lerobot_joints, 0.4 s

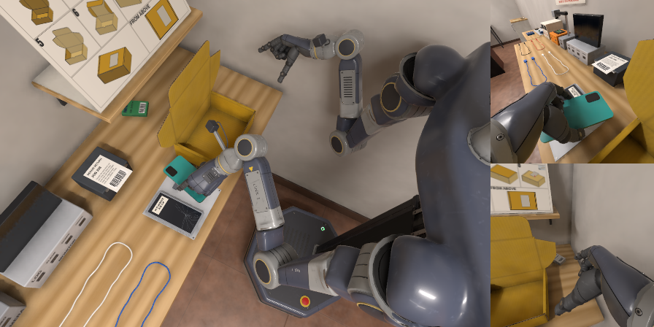R joints 57 14 -13 129 36 -91 22, 427 -344 232, 46 39 -80, 78 -60 16, 72, tips 15 -12 123, 15 106 124, 6 44 75, -10 40 67, -21 39 60. L joints -9 29 -40 88 -27 -104 118, 523 51 91, 45 -15 -88, -33 -95 0, 44, tips 15 -9 124, 15 -91 126, 6 -45 63, -10 -42 56, -22 -42 51. Torso joints 597. Base. Camera 340 335 889, 6 -44 -90, -93 -35 11
{"right_j1.pos": 57.0, "right_j2.pos": 14.0, "right_j3.pos": -12.6, "right_j4.pos": 128.7, "right_j5.pos": 35.6, "right_j6.pos": -90.9, "right_j7.pos": 22.0, "right_grip.pos": 75, "right_thumb_x.pos": 15.1, "right_thumb_y.pos": -12.3, "right_thumb_z.pos": 123.0, "right_index_x.pos": 15.3, "right_index_y.pos": 105.5, "right_index_z.pos": 123.8, "right_middle_x.pos": 6.0, "right_middle_y.pos": 43.8, "right_middle_z.pos": 74.6, "right_ring_x.pos": -10.0, "right_ring_y.pos": 40.2, "right_ring_z.pos": 66.5, "right_little_x.pos": -21.0, "right_little_y.pos": 38.7, "right_little_z.pos": 59.9, "left_j1.pos": -8.7, "left_j2.pos": 29.4, "left_j3.pos": -40.5, "left_j4.pos": 87.5, "left_j5.pos": -27.5, "left_j6.pos": -104.2, "left_j7.pos": 118.3, "left_grip.pos": 46, "left_thumb_x.pos": 14.6, "left_thumb_y.pos": -8.7, "left_thumb_z.pos": 124.5, "left_index_x.pos": 15.0, "left_index_y.pos": -91.0, "left_index_z.pos": 126.0, "left_middle_x.pos": 6.3, "left_middle_y.pos": -44.8, "left_middle_z.pos": 62.6, "left_ring_x.pos": -10.3, "left_ring_y.pos": -42.3, "left_ring_z.pos": 56.0, "left_little_x.pos": -22.0, "left_little_y.pos": -41.9, "left_little_z.pos": 50.6, "t1.pos": 597.1, "forward.pos": 0.0, "left.pos": 0.0, "turn_left.pos": 0.0}

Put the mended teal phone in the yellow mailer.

{"right_j1.pos": 56.9, "right_j2.pos": 13.9, "right_j3.pos": -12.6, "right_j4.pos": 128.7, "right_j5.pos": 35.6, "right_j6.pos": -90.9, "right_j7.pos": 22.0, "right_grip.pos": 75, "right_thumb_x.pos": 14.9, "right_thumb_y.pos": -11.9, "right_thumb_z.pos": 123.1, "right_index_x.pos": 15.6, "right_index_y.pos": 105.6, "right_index_z.pos": 124.2, "right_middle_x.pos": 5.8, "right_middle_y.pos": 43.3, "right_middle_z.pos": 75.1, "right_ring_x.pos": -10.1, "right_ring_y.pos": 40.4, "right_ring_z.pos": 66.4, "right_little_x.pos": -20.7, "right_little_y.pos": 38.6, "right_little_z.pos": 60.0, "left_j1.pos": -6.4, "left_j2.pos": 29.0, "left_j3.pos": -42.5, "left_j4.pos": 95.0, "left_j5.pos": -23.3, "left_j6.pos": -98.0, "left_j7.pos": 104.4, "left_grip.pos": 30, "left_thumb_x.pos": 16.5, "left_thumb_y.pos": -28.7, "left_thumb_z.pos": 122.5, "left_index_x.pos": 16.0, "left_index_y.pos": -72.1, "left_index_z.pos": 125.9, "left_middle_x.pos": 6.3, "left_middle_y.pos": -44.8, "left_middle_z.pos": 62.5, "left_ring_x.pos": -10.6, "left_ring_y.pos": -42.6, "left_ring_z.pos": 55.8, "left_little_x.pos": -21.7, "left_little_y.pos": -42.0, "left_little_z.pos": 50.3, "t1.pos": 597.2, "forward.pos": 0.0, "left.pos": 0.0, "turn_left.pos": 0.0}
